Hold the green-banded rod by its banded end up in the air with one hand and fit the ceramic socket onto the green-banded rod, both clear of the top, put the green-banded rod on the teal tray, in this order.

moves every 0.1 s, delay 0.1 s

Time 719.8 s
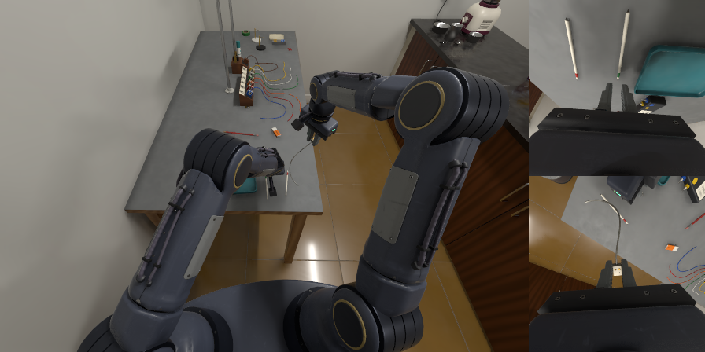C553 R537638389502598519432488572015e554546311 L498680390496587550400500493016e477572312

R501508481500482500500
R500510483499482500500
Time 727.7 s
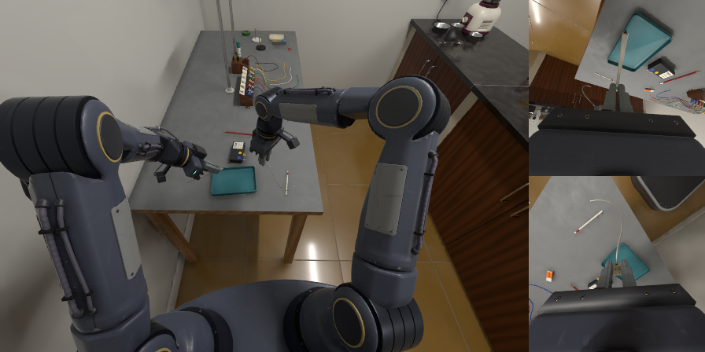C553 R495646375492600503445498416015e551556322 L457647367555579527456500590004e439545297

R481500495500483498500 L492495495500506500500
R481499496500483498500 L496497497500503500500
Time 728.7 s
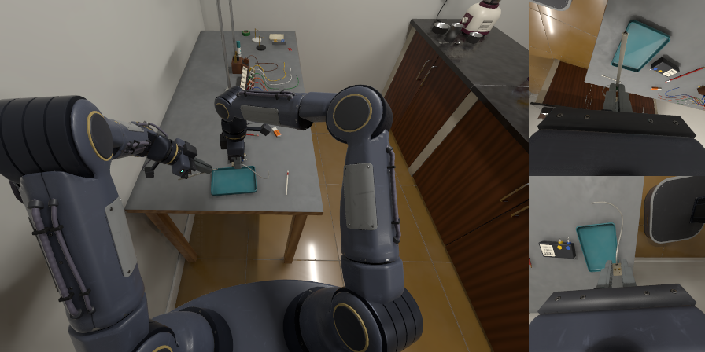C553 R473646371497600498511498401015e536564329 L452645365558579521465500594004e436545297

R486499496500487499500
R490499497500491500500
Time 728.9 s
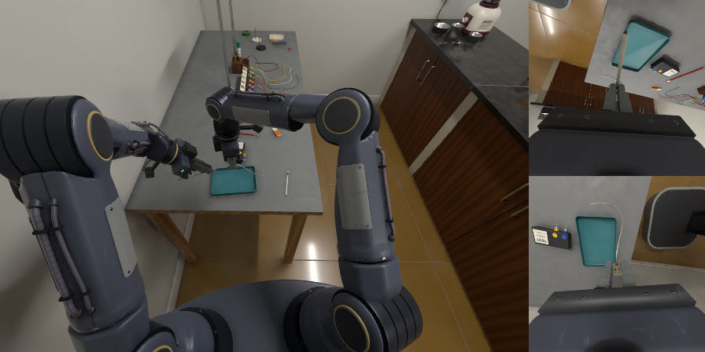C553 R469646371499600498524498403015e532565330 L452645365558579521465500594004e436545297

R494499498500494500500
hold
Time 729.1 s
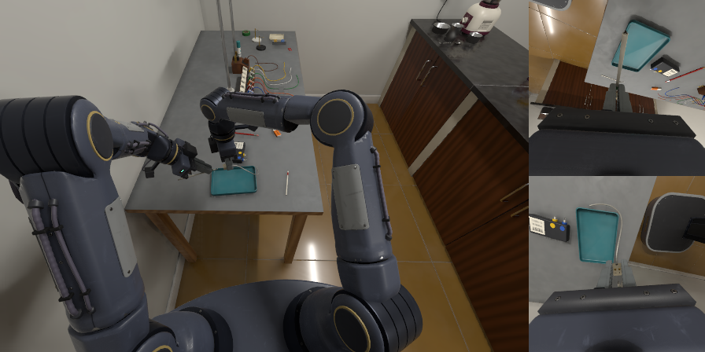C553 R467646370500600498531498405015e531566330 L452645365558579521465500594004e436545297

R499500499500499500500
hold
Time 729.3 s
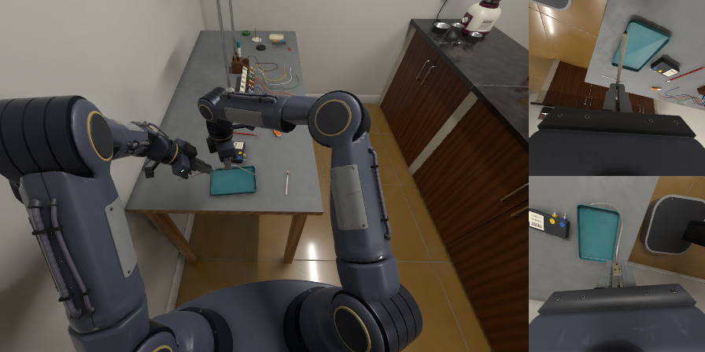C553 R466646370500600498533498406015e530567330 L452645365558579521465500594004e436545297

R501499499
hold
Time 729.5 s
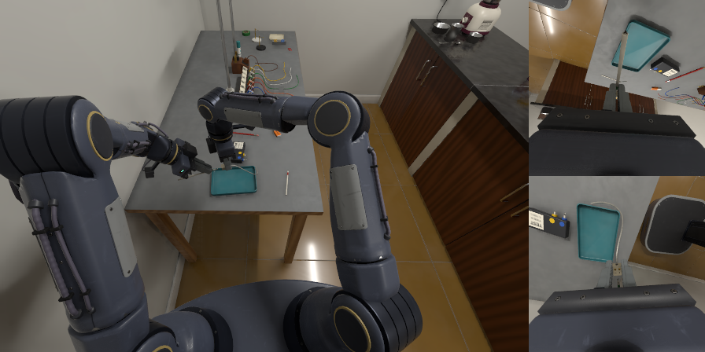C553 R466646370500600497534498406015e530567330 L452645365558579521465500594004e436545297

hold
L502499499
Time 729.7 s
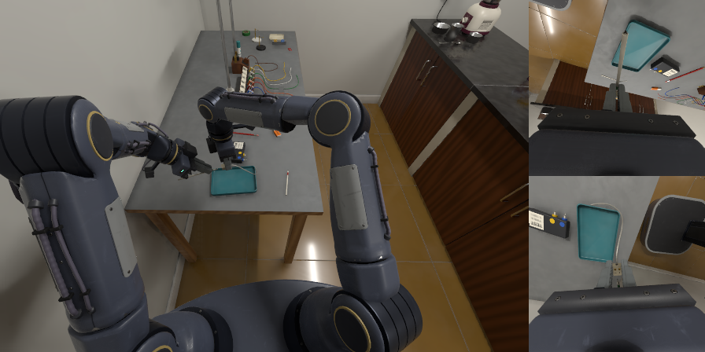C553 R466646370500600497534498406015e530567330 L452645365558579521465500594004e436545297

R501500499
hold
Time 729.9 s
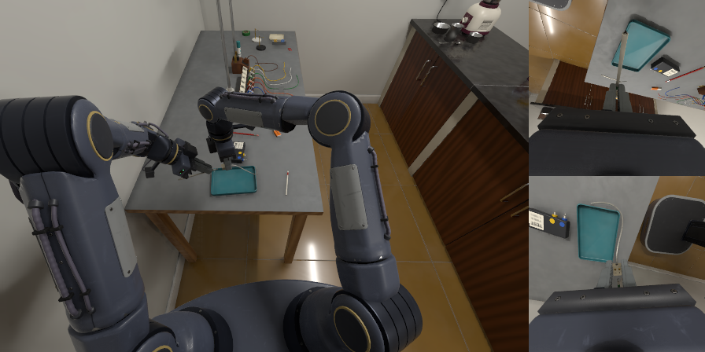C553 R466646370500600497534498406015e530567330 L453644365558579521465500594004e437545297

hold
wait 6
R497499498503499500500
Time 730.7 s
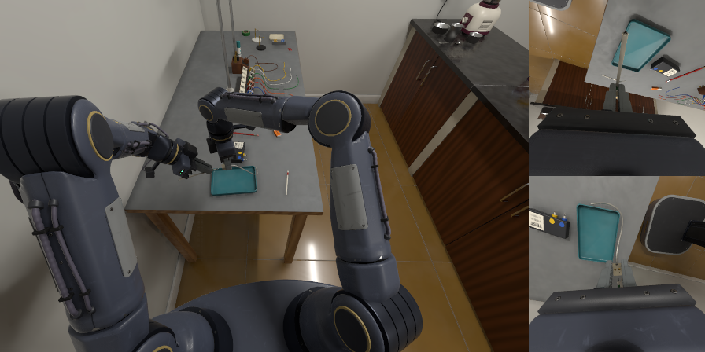C553 R466646370500600497534498406015e530567330 L453644365558579521465500594004e437545297

R494499497505499501500
R495499497
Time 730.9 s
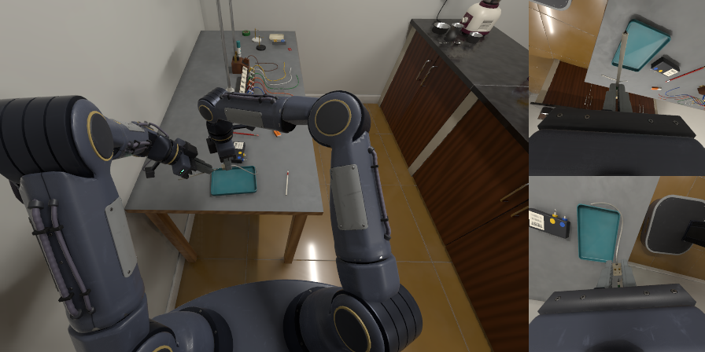C553 R465646370500600499534499406015e530566330 L453645365558579521465500594004e437545297

R498499498502500500500
R499499499
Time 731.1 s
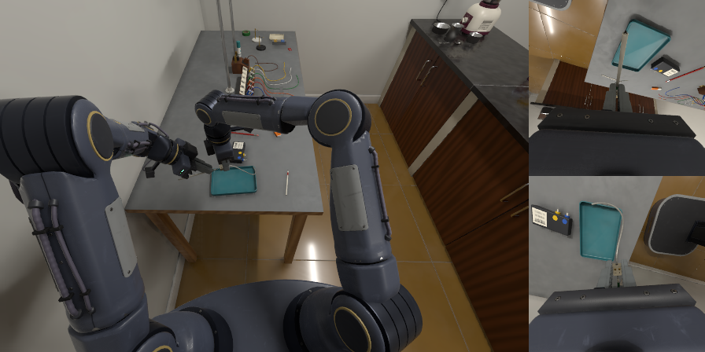C553 R464646369499600502535502406015e529566329 L453644365558579521465500594004e437545297

hold
hold
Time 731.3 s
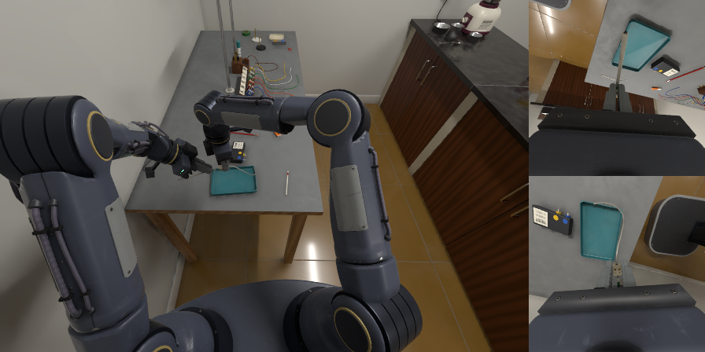C553 R464646369500600503534503406015e529565329 L453644365558579521465500594004e437545297

hold
hold
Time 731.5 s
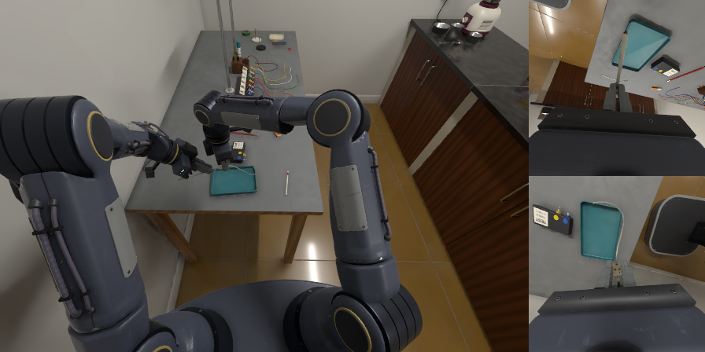C553 R464646369500600503534503406015e529565329 L453644365558579521465500594004e437545297

hold
R499499499
R498499498
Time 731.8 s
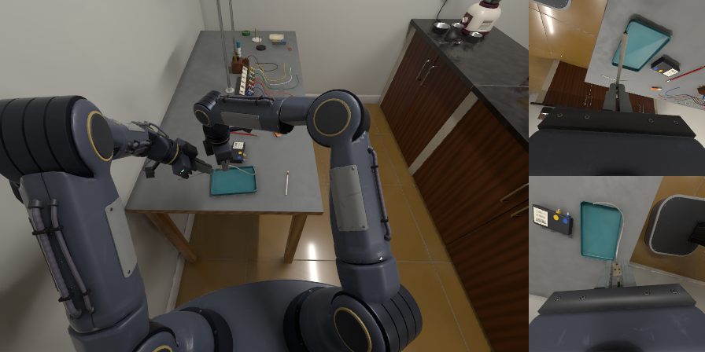C553 R464646369500600503534503406015e529565329 L453644365558579521465500594004e437545297

R498499498
R498499498
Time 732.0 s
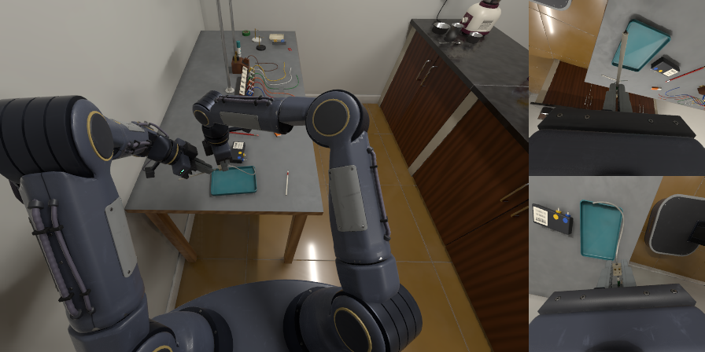C553 R463646369500600503534503406015e528565329 L453644365558579521465500594004e437545297

R498499498
R498499498
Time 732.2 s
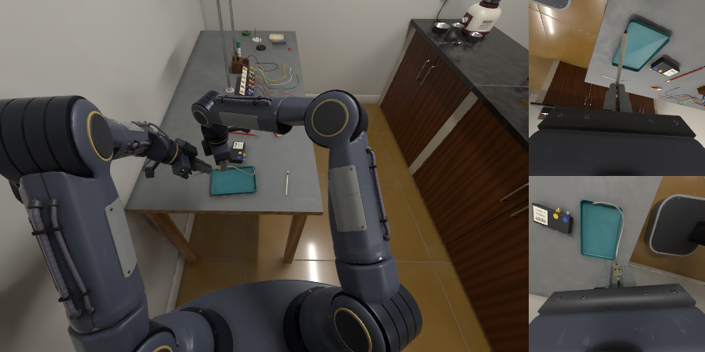C553 R463646369500600503534503406015e528565329 L453644365558579521465500594004e437545297

R497499497
R496499497
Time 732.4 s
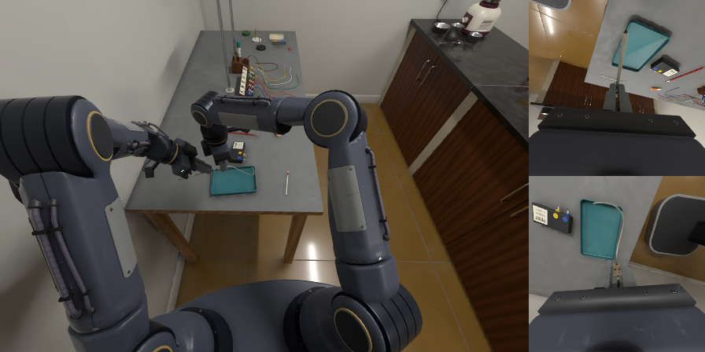C553 R462646369500600503534503406015e528566329 L452644365558579521465500594004e437545297

R495499497
R494499496
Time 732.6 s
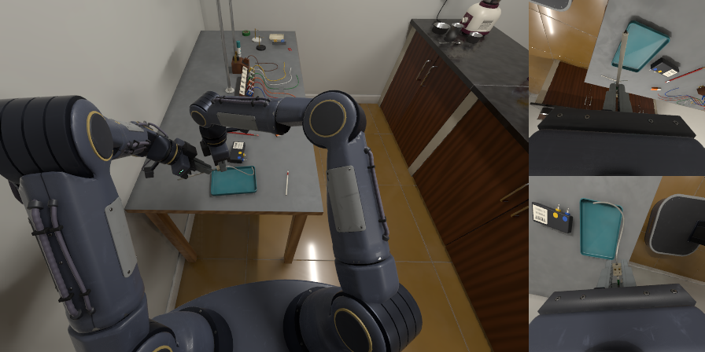C553 R462646369500600503534503406015e527566329 L452644365557579521465500594004e437545297

R494499496
R494499496 L504499500
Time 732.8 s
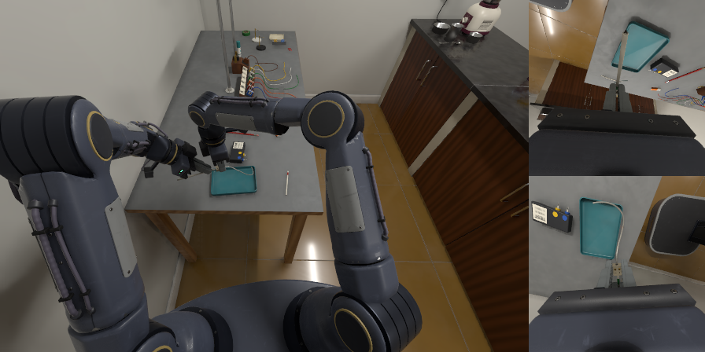C553 R461646368500600503534503406015e526566329 L452644365557579521465500594004e437545297

hold
R496499497
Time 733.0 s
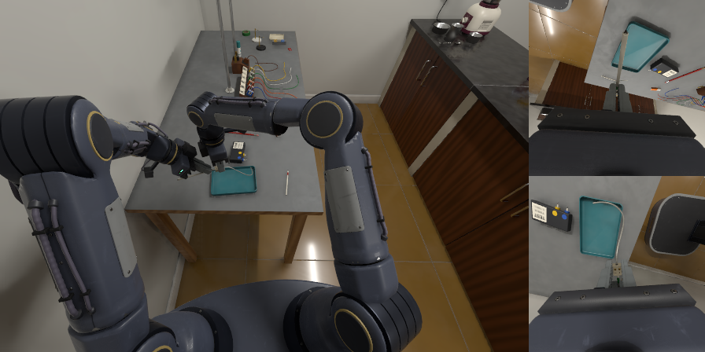C553 R460646368501600503534503406015e526566329 L452645365557579521465500594004e437545297

hold
L505499500501501499500
hold
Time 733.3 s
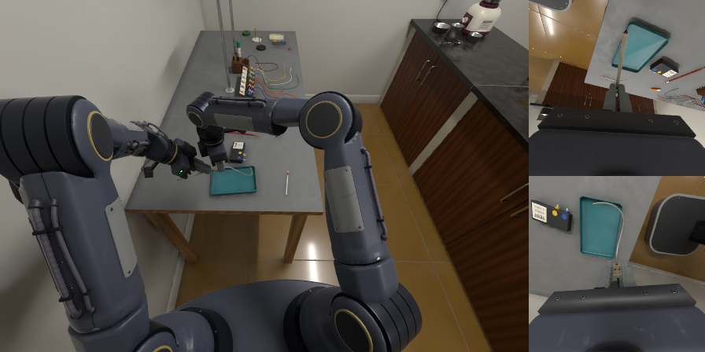C553 R460646368501600503534503406015e526566329 L452645365557579521465500594004e437545297

hold
R500499498
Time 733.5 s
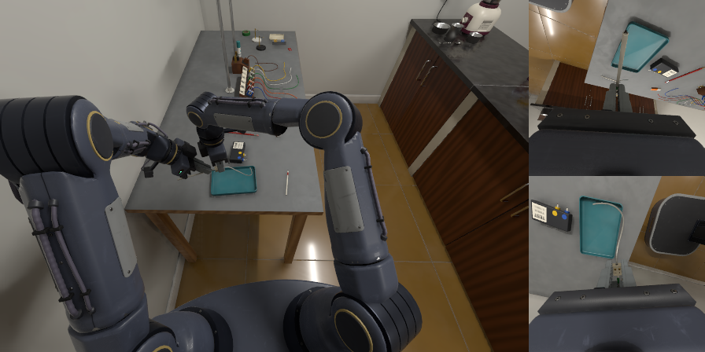C553 R460646368501600503534503406015e526566329 L452645365557579521465500594004e437545297

R503499499
R504499500 L504499500
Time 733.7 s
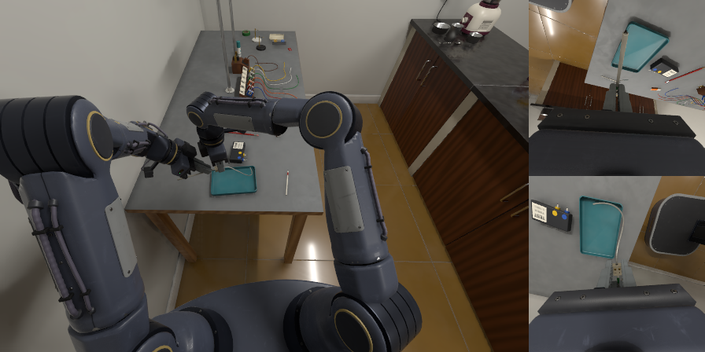C553 R461646368501600503534503406015e526566329 L452645365557579521465500594004e437545297

R503499500
hold
